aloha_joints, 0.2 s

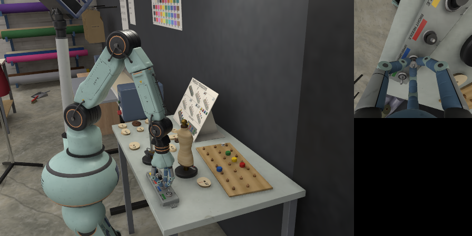R joints 42 29 131 9 17 -50, 263 -246 46, -1 0 -100, 100 -1 -1, 12, tips 0 -14 146, 14 8 146, -11 7 146. Torso joints 321. Base. Camera -75 -1384 782, 32 88 -35, 93 -35 -5
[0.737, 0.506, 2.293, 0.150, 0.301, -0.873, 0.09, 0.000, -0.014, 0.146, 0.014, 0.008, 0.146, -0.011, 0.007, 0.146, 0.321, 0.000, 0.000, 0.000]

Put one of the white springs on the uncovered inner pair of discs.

[0.737, 0.506, 2.293, 0.150, 0.301, -0.873, 0.10, 0.000, -0.016, 0.146, 0.016, 0.009, 0.146, -0.013, 0.008, 0.146, 0.321, 0.000, 0.000, 0.000]
